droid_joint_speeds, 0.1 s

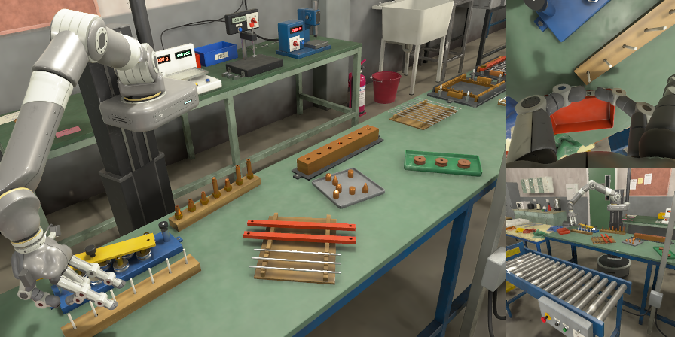R joints 53 59 -17 76 9 57 -129, 360 -580 114, 5 4 -100, 82 57 6, 13, tips 0 -20 158, 30 125 157, 0 17 160, -30 125 157. Torso joints 931. Base. Camera 1134 -834 801, -53 68 -50, 82 57 -9

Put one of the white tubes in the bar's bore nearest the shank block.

[0.03, 0.12, 0.03, -0.07, 0.03, -0.07, 0.02, 0.91, 0.000, 0.000, 0.000, 0.000, 0.000, 0.000, 0.000, 0.000, 0.000, 0.000, 0.000, 0.000, -0.001, 0.000, 0.000, 0.00]
